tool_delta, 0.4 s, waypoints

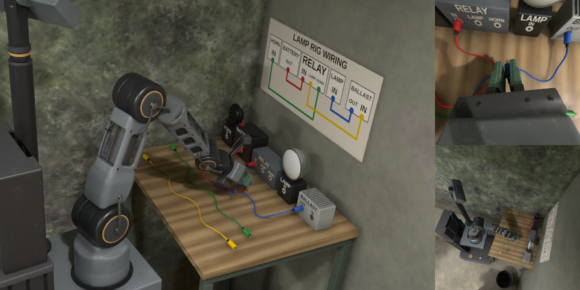R 170 875 1438, 67 61 42, 63 -17 -76, 12. Base. Camera 951, 5 47 88, 100 -10 0

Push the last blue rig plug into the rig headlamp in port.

R510552564482511516488 B500500500
